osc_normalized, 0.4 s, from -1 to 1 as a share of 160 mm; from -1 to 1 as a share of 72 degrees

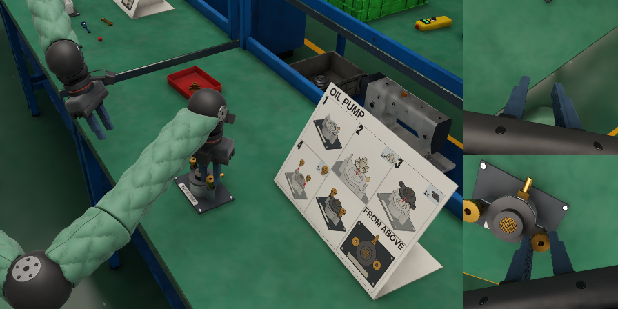R 831 -408 77, 0 0 -100, 75 -66 0, 23. L 618 -198 137, 26 -21 -94, -63 -78 0, 32. Camera 536 -1365 966, 27 73 -63, 94 -35 -1

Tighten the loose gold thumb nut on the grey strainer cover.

[0.000, 0.001, 0.000, -0.001, 0.001, -0.669, 1.00, 0.000, 0.001, 0.000, 0.000, 0.000, 0.000, 0.42]
